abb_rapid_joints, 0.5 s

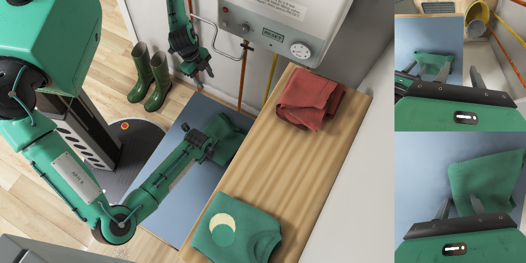R joints 53 34 -90 96 54 -60 97, 524 -97 921, 12 21 -97, 47 85 24, 50. L joints 35 45 -66 126 31 -81 41, 467 143 1046, 39 -15 -91, 49 87 7, 50. Torso joints 888. Base. Camera 645 -533 2142, -14 38 -91, 98 21 -6
T_ROB_R: MoveAbsJ [52.6,34.1,-89.8,96.0,54.2,-59.9,96.7], vmax, fine, tool0;
T_ROB_R: g_MoveTo 50.1;
T_ROB_L: MoveAbsJ [34.9,44.5,-65.9,126.2,30.6,-80.5,40.9], vmax, fine, tool0;
T_ROB_L: g_MoveTo 49.7;
Set_torso [888.1];
Set_base [0.0,0.0,0.0];

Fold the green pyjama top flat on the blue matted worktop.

T_ROB_R: MoveAbsJ [52.5,33.3,-89.6,95.1,54.0,-59.5,96.6], vmax, fine, tool0;
T_ROB_R: g_MoveTo 37.1;
